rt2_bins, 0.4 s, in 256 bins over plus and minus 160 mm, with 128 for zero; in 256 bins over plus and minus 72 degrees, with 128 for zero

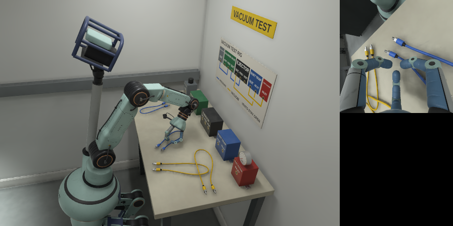R 344 29 39, -58 -35 -74, 63 38 -68, 20, tips 0 -18 133, 15 9 132, -15 9 133. Base. Camera 79 -973 911, 22 81 -55, 97 -24 2

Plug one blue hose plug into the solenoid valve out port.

0 116 120 119 130 125 128 219 128 128 128 128 128 128 128 128 128 128 128 128
